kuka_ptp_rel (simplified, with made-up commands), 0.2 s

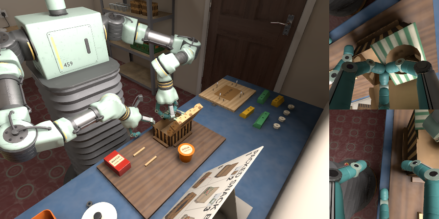R joints 67 17 -95 113 -129 59 -79, 342 128 53, -10 60 -79, 92 -25 -31, 74, tips 0 -45 147, 38 22 146, -38 23 147. L joints 66 48 -74 126 -151 116 132, 427 211 96, 15 0 -99, -12 99 -2, 2, tips 0 11 133, 6 -4 133, -7 -4 133. Torso joints 362. Base. Camera 922 -250 657, -60 53 -60, 67 75 -1

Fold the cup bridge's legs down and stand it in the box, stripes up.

R: GRIP(73.8)
L: PTP_REL {A1 -0.11, A2 -0.90, A3 -0.02, A4 -3.92, A5 2.97, A6 0.18, A7 -2.68}
L: GRIP(0.0)
